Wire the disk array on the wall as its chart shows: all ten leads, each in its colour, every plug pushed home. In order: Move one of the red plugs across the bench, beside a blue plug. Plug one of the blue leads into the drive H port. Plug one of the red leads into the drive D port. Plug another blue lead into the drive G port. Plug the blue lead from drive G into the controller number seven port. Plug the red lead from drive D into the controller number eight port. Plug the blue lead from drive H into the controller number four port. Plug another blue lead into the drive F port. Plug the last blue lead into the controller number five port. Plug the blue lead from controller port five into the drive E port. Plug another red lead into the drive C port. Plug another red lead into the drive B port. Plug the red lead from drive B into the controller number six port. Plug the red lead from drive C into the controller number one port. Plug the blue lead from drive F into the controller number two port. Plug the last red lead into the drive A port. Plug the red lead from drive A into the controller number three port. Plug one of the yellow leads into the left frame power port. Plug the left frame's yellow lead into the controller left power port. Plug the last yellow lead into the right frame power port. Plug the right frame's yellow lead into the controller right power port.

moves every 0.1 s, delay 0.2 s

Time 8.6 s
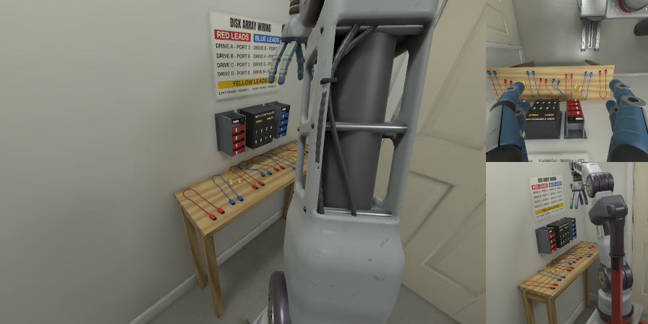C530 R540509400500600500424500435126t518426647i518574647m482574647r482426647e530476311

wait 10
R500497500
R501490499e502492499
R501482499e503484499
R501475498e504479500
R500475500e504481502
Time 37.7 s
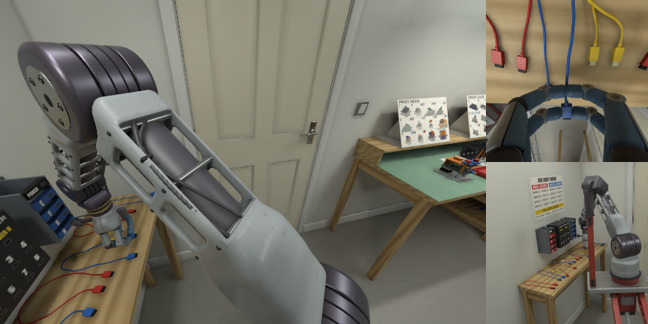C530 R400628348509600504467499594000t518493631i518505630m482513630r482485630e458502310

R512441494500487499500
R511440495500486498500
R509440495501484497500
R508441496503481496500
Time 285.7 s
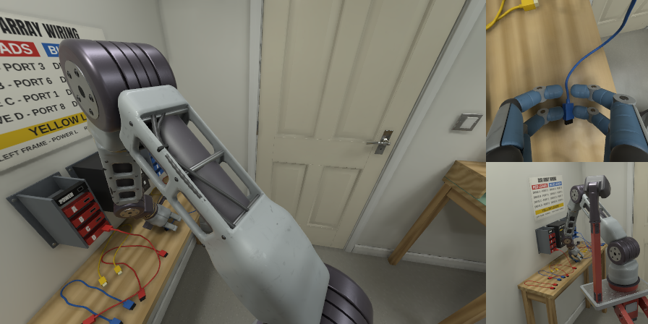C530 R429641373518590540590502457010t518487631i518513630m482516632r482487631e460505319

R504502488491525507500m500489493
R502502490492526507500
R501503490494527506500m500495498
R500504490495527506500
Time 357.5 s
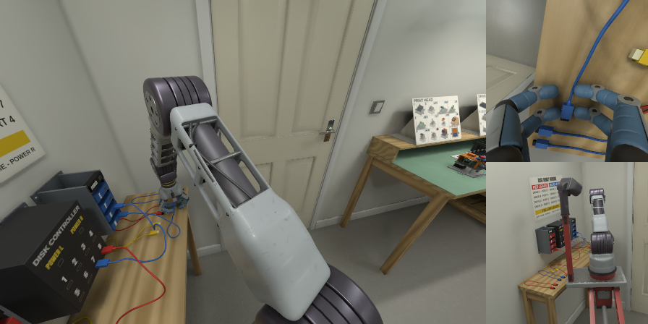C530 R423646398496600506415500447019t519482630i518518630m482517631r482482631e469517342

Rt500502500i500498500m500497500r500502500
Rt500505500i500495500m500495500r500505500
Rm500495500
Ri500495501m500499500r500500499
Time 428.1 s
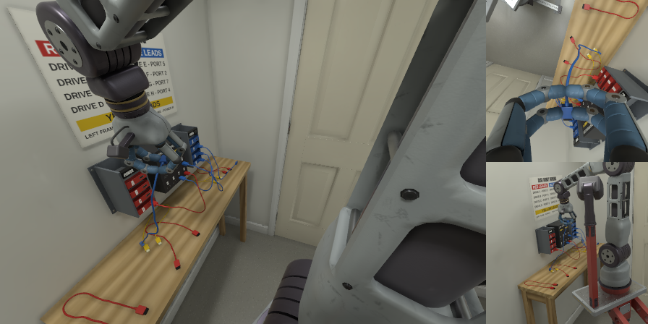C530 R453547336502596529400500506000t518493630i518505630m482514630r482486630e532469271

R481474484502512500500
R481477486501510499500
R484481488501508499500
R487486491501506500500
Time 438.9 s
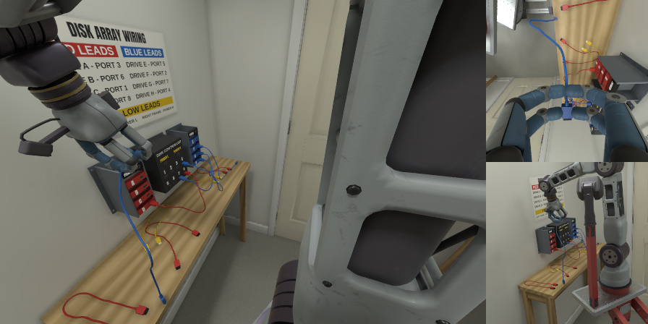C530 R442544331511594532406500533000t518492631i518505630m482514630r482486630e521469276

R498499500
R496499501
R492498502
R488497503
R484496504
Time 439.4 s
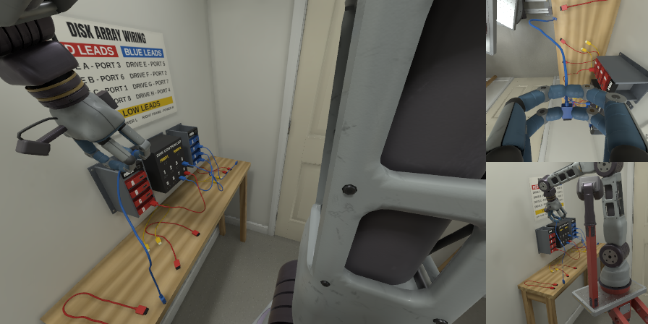C530 R441544332511594532406500533000t518492631i518505630m482514630r482486630e520469276

R483497505
R482497505
R482497505501500500500
R482497505
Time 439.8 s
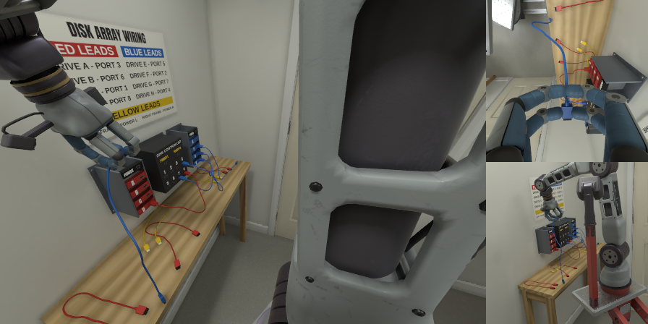C530 R433542334511594532406500533000t518492631i518505630m482514630r482486630e514470279

R482498506
R481499507
R482500507
R484500506
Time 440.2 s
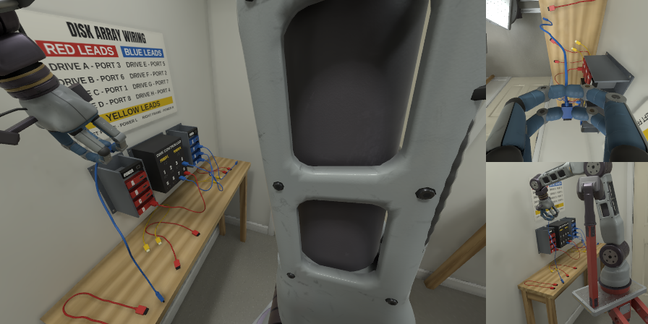C530 R426542336511594533406500533000t518492631i518505630m482514630r482486630e506471281

R487500505
R490500504
R494500502
R497500501i500473478
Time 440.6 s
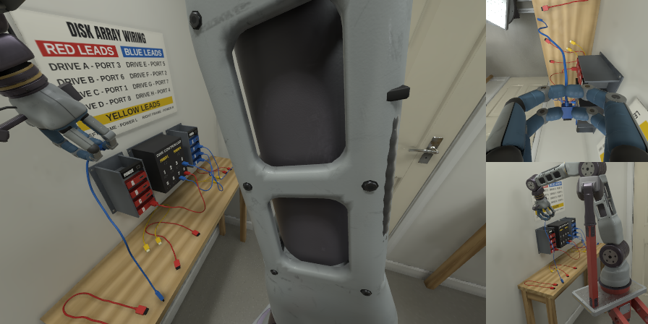C530 R421542339512594533406500533000t518492631i518505630m482514630r482486630e501473283

hold
hold
hold
hold
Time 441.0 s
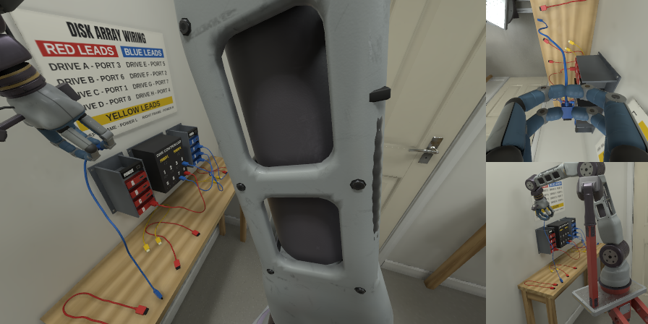C530 R420542339511594533406500533000t518492631i518505630m482514630r482486630e500473284

hold
hold
hold
hold
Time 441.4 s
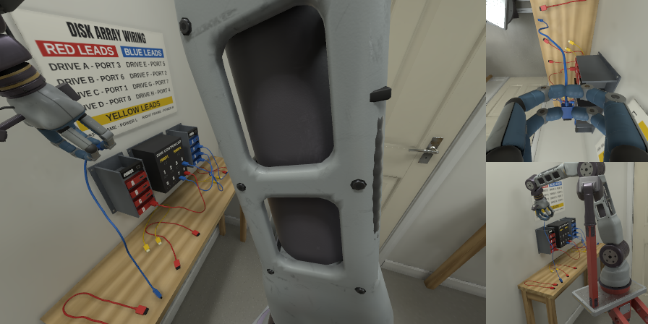C530 R420542339511594533406500533000t518492631i518505630m482514630r482486630e500473284

R499499502
R498498504
R495496507
R494494510
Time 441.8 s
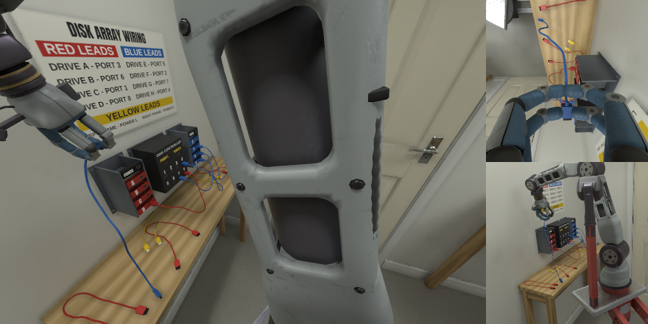C530 R419541340511594533406500533000t518492631i518505630m482514630r482486630e500473284

R493493514
R495493516
R499497518499499500500
R504501520499497500500
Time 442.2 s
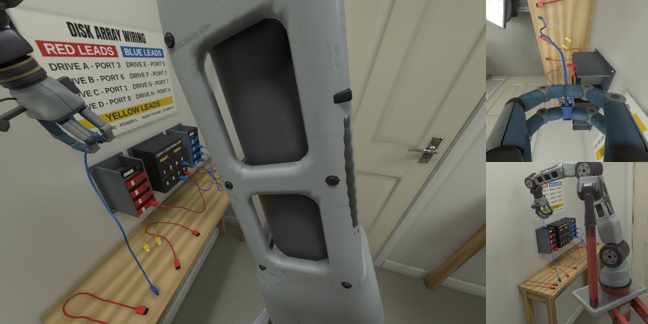C530 R417539345511594533406500533000t518492631i518505630m482514630r482486631e496474286

R510506522500496500500
R513510523500495500500
R515511524500495500500
R515511524499494500500
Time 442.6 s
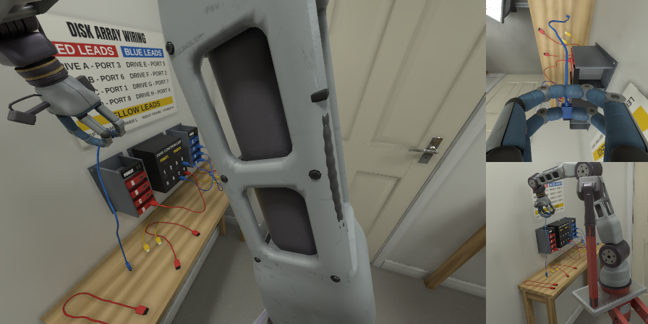C530 R420541354510594532404500528000t518492631i518505630m482514630r482486631e497474289

R516512522499493501500
R517515521499491501500
R519518518498488500500
R521522516497485500500
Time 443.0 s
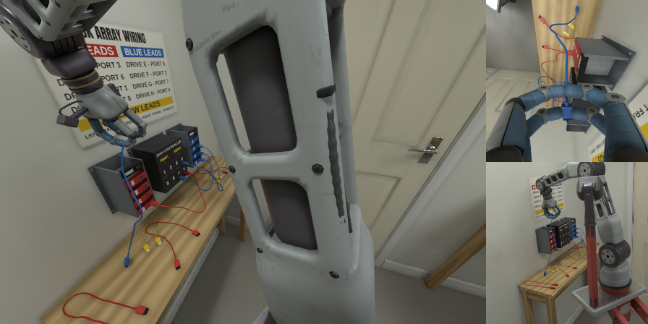C530 R427546363506595532402500518000t518492631i518505630m482514630r482486631e501474291

R523525514496482500500
R523527514496480500500
R523528514495480500500
R523529513495479499500
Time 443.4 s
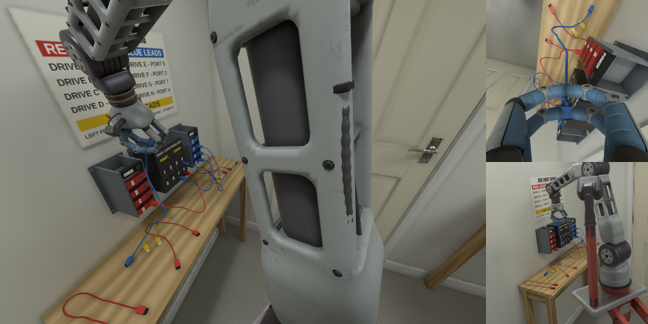C530 R436557369499596527400500494000t519492631i518505630m482514630r482486631e505473292

R521531512495478499500
R519533510496476498500
R519535509496474498500
R517538508496473498500
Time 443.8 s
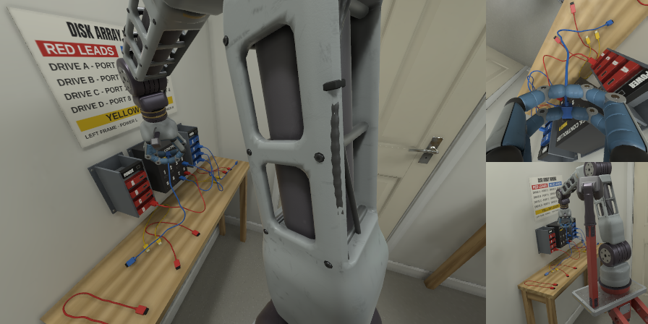C530 R444569374493598519407500463000t519492631i518505630m482514630r482486631e507473296

R516539508496472497500
R514540508497472497500
R511540508498473497500
R505540508498474497500
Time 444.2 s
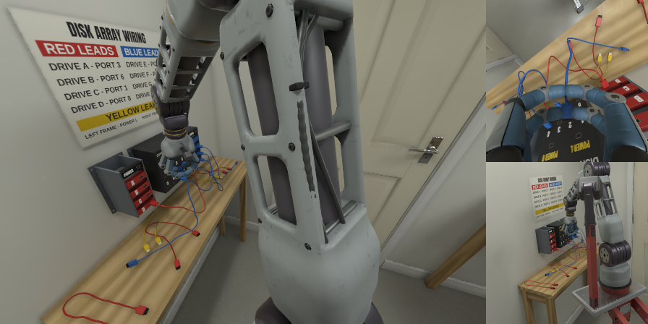C530 R451585377491599510429500430000t519492631i518504630m482514630r482486631e504476304

R497539509498476497500
R490536510498479498500
R484530510499485499500
R480523510500490499500
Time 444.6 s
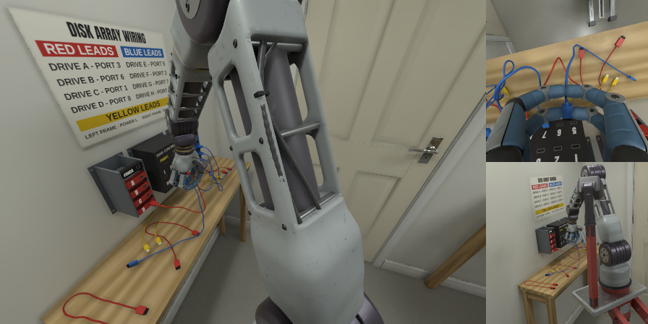C530 R451602381492600503456499410000t519492631i518504630m482514630r482486631e498482316

R478515509500494500500
R480509508
R485504505
R490502503
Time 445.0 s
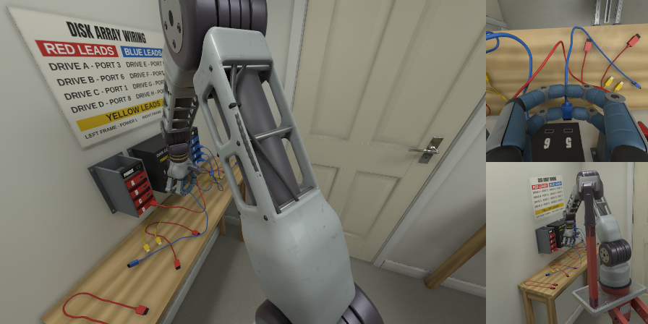C530 R442609384492600502466499406000t519492631i518504630m482514630r482486631e491488323

hold
R499500501
hold
hold
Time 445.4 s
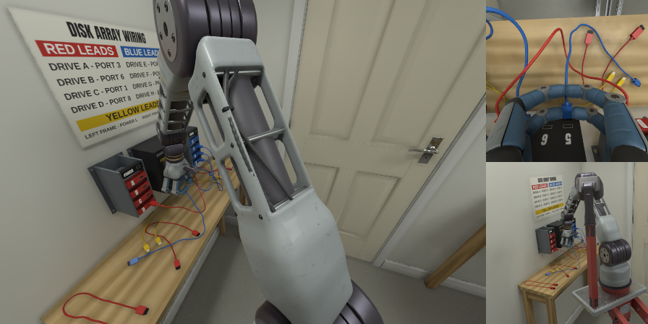C530 R440609385492600502466499406000t519492631i518504630m482514630r482486631e489489323

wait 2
R499499500
R496499501
R494499501
R494500501
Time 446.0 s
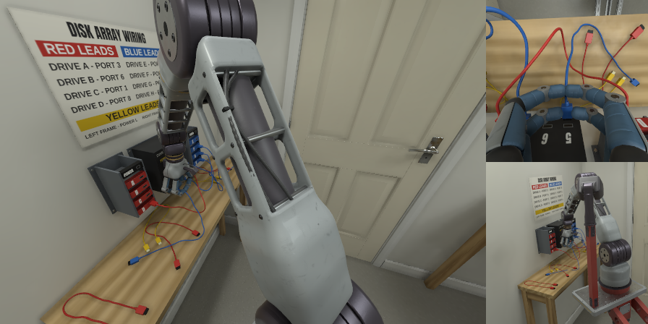C530 R439609385492600502466499406000t519492631i518504630m482514630r482486631e489489323

R495500502
R496500502
R496500502
R496500501
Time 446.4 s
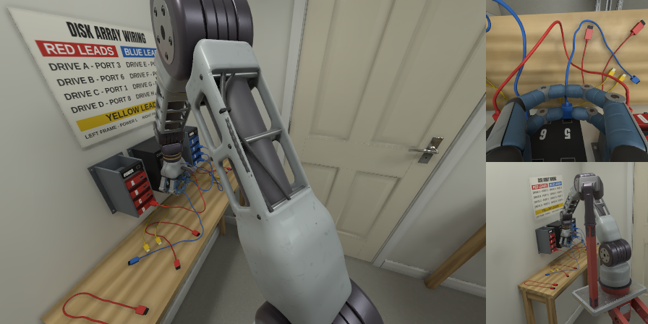C530 R437609386492600502466499406000t519492631i518504630m482514630r482486631e488490324

R496500501
R496500501
R495500502
R494500502
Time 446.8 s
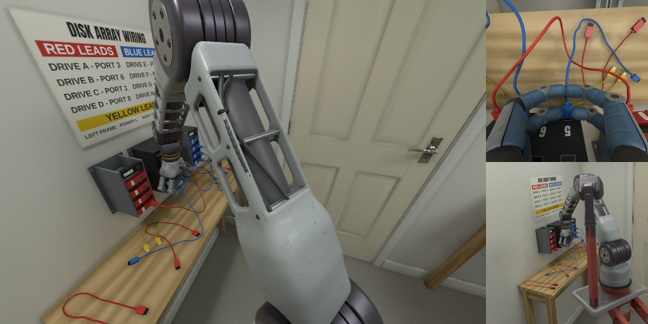C530 R436609386492600502466499406000t519492631i518504630m482513630r482486631e487491324

R493500503
R492500503r500528480
R492500503
hold
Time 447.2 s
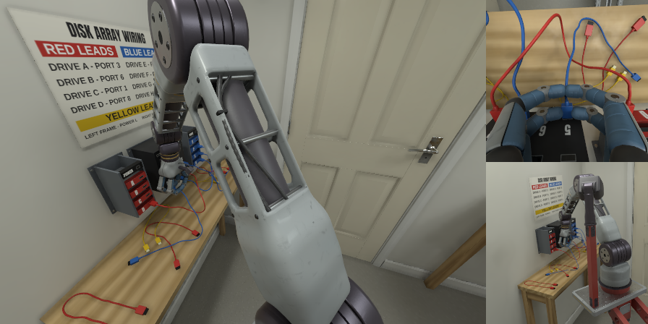C530 R435609387492600502466499406000t519492631i518504630m482514630r482486631e486491325

hold
R497500501
R498500500
hold
R498500500
hold
hold
R500500500
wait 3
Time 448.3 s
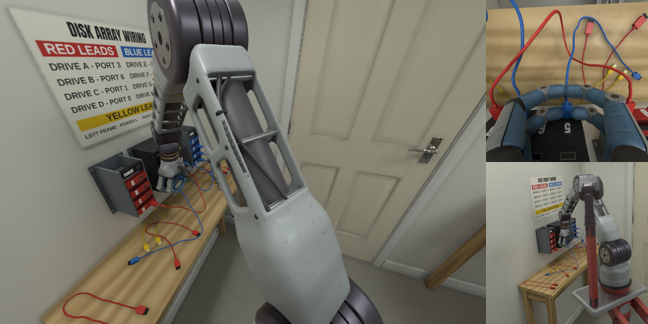C530 R434609387492600502466499406000t519492631i518504630m482513630r482486631e486491325

Ri500474479r500527480
Rt500512489i500482486m500480487r500521486
Rt500500496i500499496m500493496r500508495
Rt500491499i500512500m500503500r500498499
Rt500490500i500514501m500505501r500496500
Rt500491501i500514502m500506501r500496500
Rt500497501i500506501m500504501
Ri500501500m500501500r500499500
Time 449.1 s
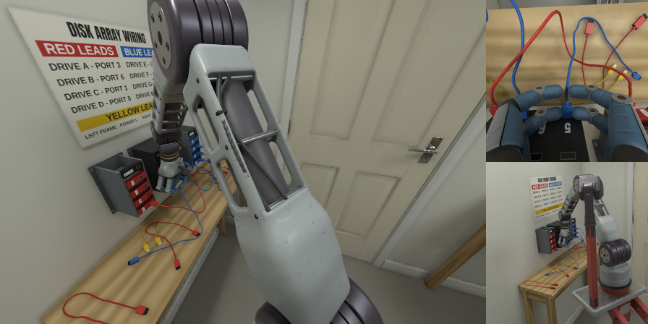C530 R434609387492600502466499406016t519483630i518515630m482516630r482483630e486491325

Rt500501500
R500499500m500499500
R500497500
R501495500
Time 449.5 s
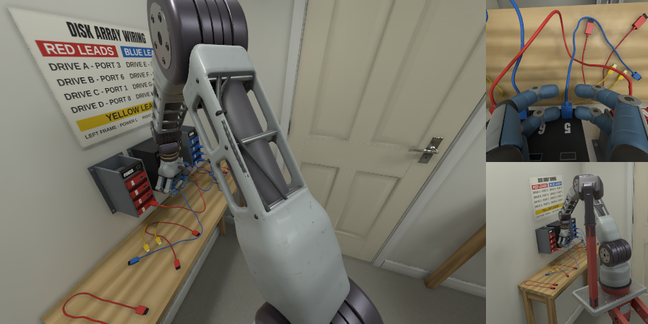C530 R434609387492600502466499406020t519482631i518518631m482519631r482482630e486491325

R502493499
R503490499
R504489498
R504491499
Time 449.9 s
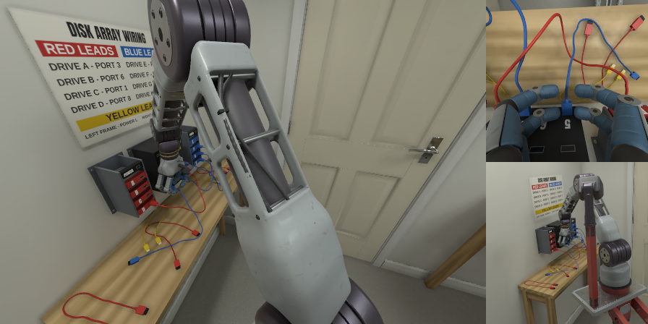C530 R435606387492600502466499406020t519482631i518518631m482518631r482482630e488490323

R504494499
hold
hold
R500500500
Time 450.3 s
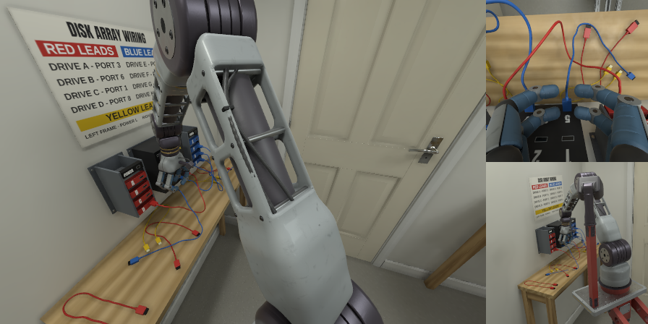C530 R437603386492600502466499406020t519482631i518518631m482518631r482482630e489488322

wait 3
R504497497500499499500
R509494492500497499500
R515491482500494499500
R520490473500490499500
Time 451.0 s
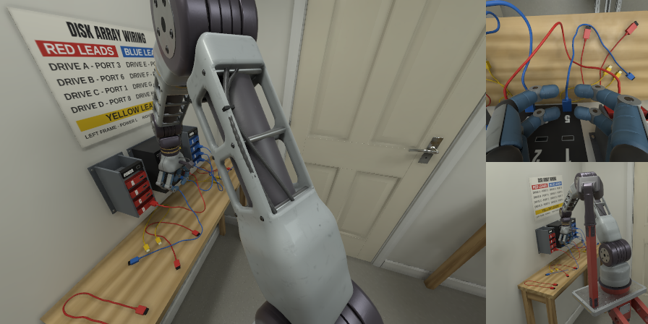C530 R438603385493600502467499406020t519482631i518518631m482518631r482482630e490487321

R522490462500487498500
R520494455500485498500
R512501450500483498500
R504508449499482498500
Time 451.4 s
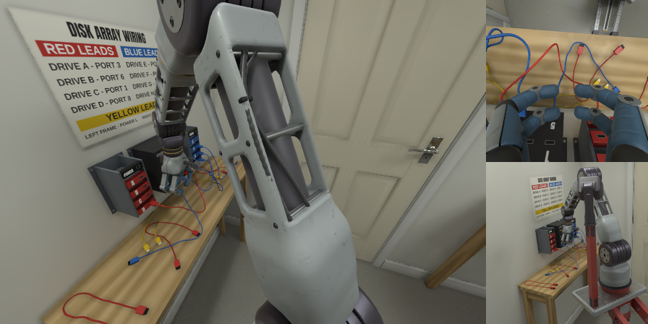C530 R446599373494600501481500402020t519482631i518518631m482518631r482482630e497480310

R495514449499482498500
R489519450500483498500
R483523453500483498500
R478525458500483498500
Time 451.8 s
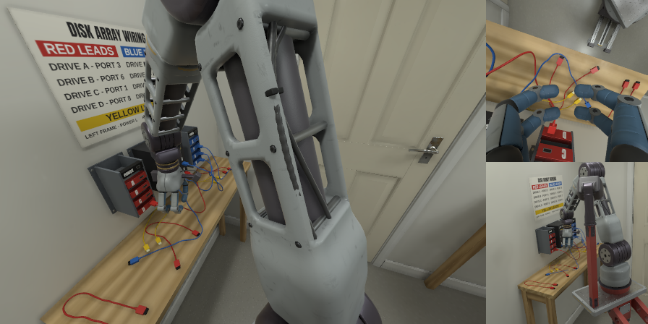C530 R446603352497600500506500400020t519482631i518518631m482518631r482482630e497477301

R472529465500484498500
R466532471500485497500
R461534477500485497500
R457533481500486498500
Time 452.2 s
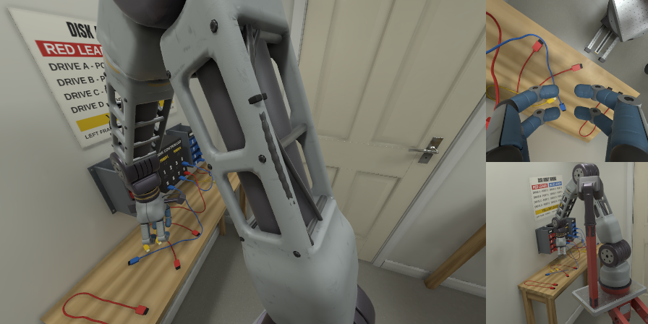C530 R436614335500600500529500404020t519482631i518518631m482518631r482482630e485481300

R455532488500489499500
R453530495500491500500
R455526502500494500500
R460522505500496500500
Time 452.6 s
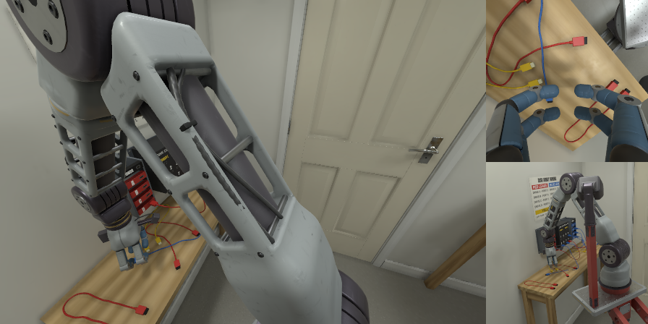C530 R418627329504600501546499411020t519482631i518518631m482518631r482482630e467492302

R471515505
R482509504501499501500
R492503503
R497501501500500501500
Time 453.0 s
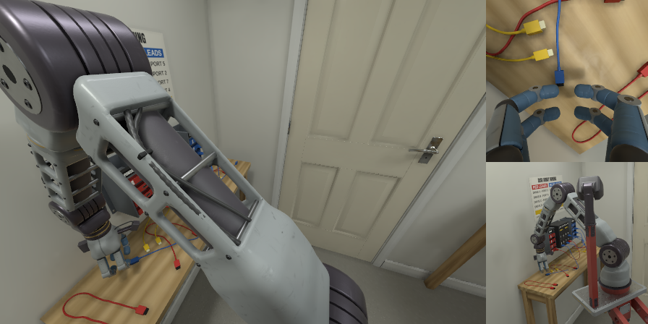C530 R404636330504600501551499414020t519482631i518518631m482518631r482482630e457501304

R500500500
hold
hold
R505502503502500497500
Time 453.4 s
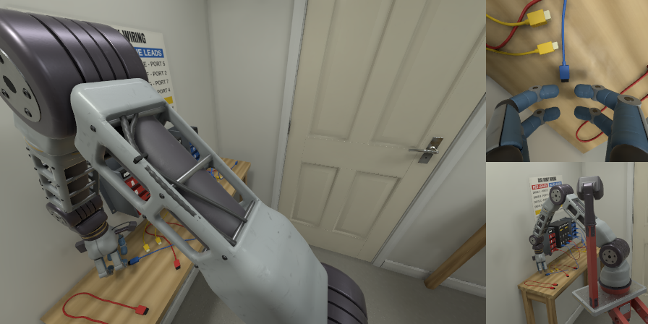C530 R402636331503600502551500414020t519482631i518518631m482518631r482482630e456501304

R510505507503499495500
R516509511506499491500
R521512515507498488500
R519513513507498490500
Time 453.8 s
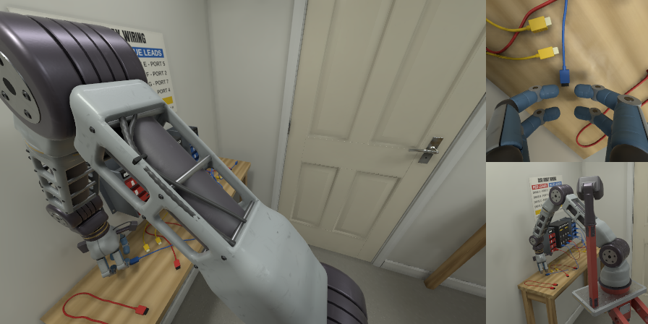C530 R405637333508600504552500414020t519482631i518518631m482518631r482482630e455503305

R515513511504499494500
R509509506502500497500
R505507503
R502503500
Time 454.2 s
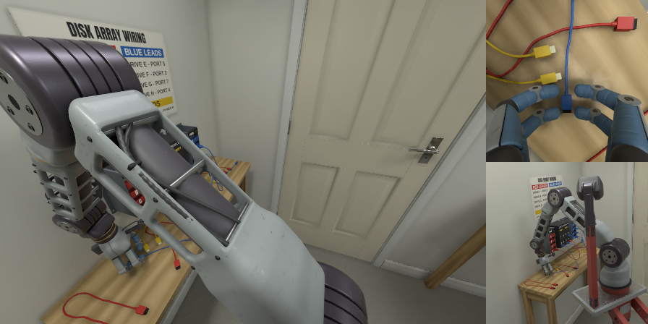C530 R413643338520597512553500415020t519482631i518518631m482518631r482482630e452506307

hold
hold
Rt500501500i500498500m500498500r500501500
Rt500505500i500495500m500495500r500505500
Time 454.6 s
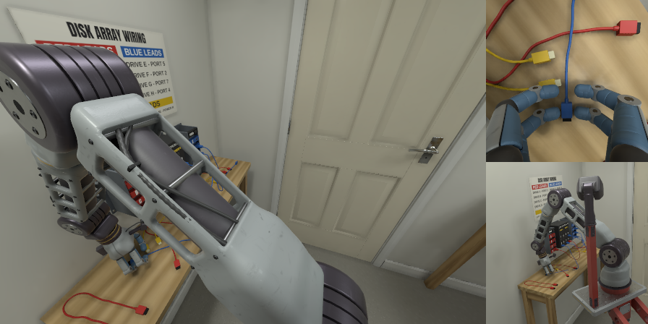C530 R414644338520597513553500415019t519482631i518518630m482518631r482482630e452507307

Rm500495500
Rt500504500i500496500m500496500r500505500
Rt500500499i500497498m500497498r500503498
Rt500505496i500490494m500489493r500511494
Rt500510492i500482487m500480486r500519487
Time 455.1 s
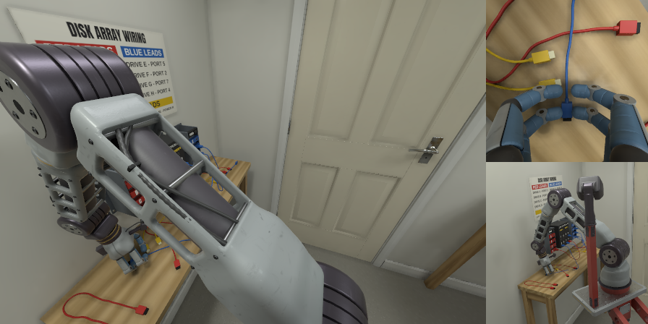C530 R414644338520597513553500415009t519487630i518513630m482514631r482485631e452507307

Rt500509494i500486491m500481488
Ri500492495
R503498496500501500500t500501500i500496499m500486492r500514492
R506495491500502500500t500497502i500502502m500492496r500508496
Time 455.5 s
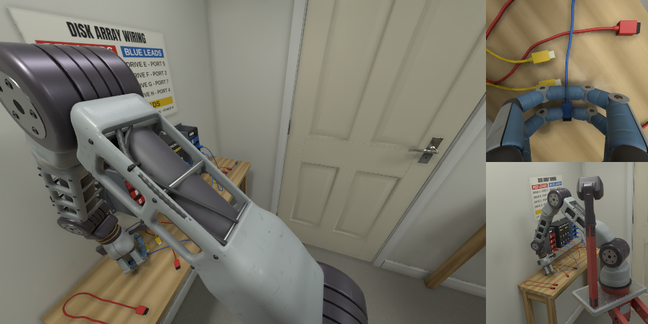C530 R414644338520597513553500415000t519492626i518504625m482513630r482486630e452507307

R512493482499504502500t500496505i500508506m500498501r500503501
R517494475498505504500t500497504
R517499474497505506500i500505503
R514506478496504507500r500503499
